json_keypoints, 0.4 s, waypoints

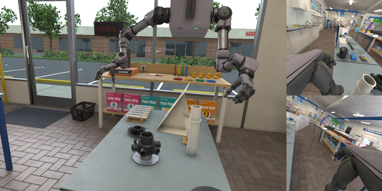R 322 -525 284, 38 0 -93, 65 -71 27, 96, tips 15 -12 123, 26 105 124, 5 106 125, -16 106 122, -40 102 103. L 610 205 302, 21 -62 -75, -95 -32 0, 63, tips 15 -8 124, 24 -86 126, 5 -85 125, -11 -40 66, -27 -38 59. Base. Camera 1478 -31 497, -95 -19 -25, -20 98 4
{"right": {"points": [276.8, -525.6, 394.6, 284.6, -484.2, 268.1, 360.1, -566.8, 298.9], "thumb": [15.0, -12.0, 123.1], "index": [25.9, 105.4, 124.4], "middle": [5.0, 106.3, 125.3], "ring": [-16.1, 106.2, 121.7], "little": [-39.7, 102.0, 103.2]}, "left": {"points": [584.9, 279.2, 392.0, 571.4, 191.2, 301.6, 649.4, 218.0, 301.5], "thumb": [15.0, -8.3, 124.4], "index": [24.1, -86.4, 125.7], "middle": [5.0, -85.3, 125.3], "ring": [-11.3, -40.2, 65.6], "little": [-27.0, -37.6, 59.2]}, "base": [0.0, 0.0, 0.000]}

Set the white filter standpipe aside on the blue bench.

{"right": {"points": [276.9, -525.7, 394.6, 284.6, -484.2, 268.1, 360.1, -566.7, 298.9]}, "left": {"points": [633.6, 199.2, 377.5, 593.5, 114.0, 292.5, 676.1, 115.2, 292.4], "thumb": [15.1, -7.6, 124.1], "index": [24.2, -86.0, 125.8], "middle": [5.0, -85.6, 125.3], "ring": [-11.3, -40.2, 65.7], "little": [-27.0, -37.8, 58.8]}}
